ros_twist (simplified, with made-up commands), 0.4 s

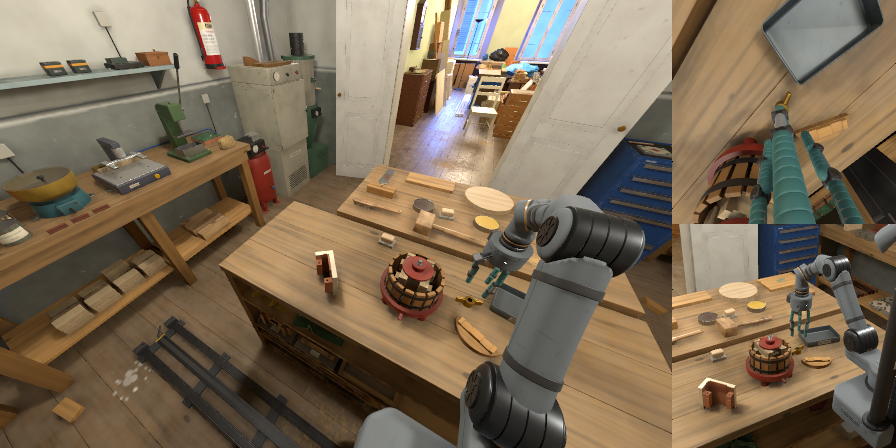R 619 -6 123, 1 0 -100, -10 -99 -1, 56. Base. Camera 14 209 761, 66 36 -66, 48 -88 0

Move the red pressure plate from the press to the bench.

twist: {linear: {x: -0.025, y: 0.079, z: 0.193}, angular: {x: 0.00, y: -0.01, z: 0.41}}
gripper: {position: 0.056}
cmd_vel: {linear: {x: 0.000, y: 0.000}, angular: {z: 0.000}}
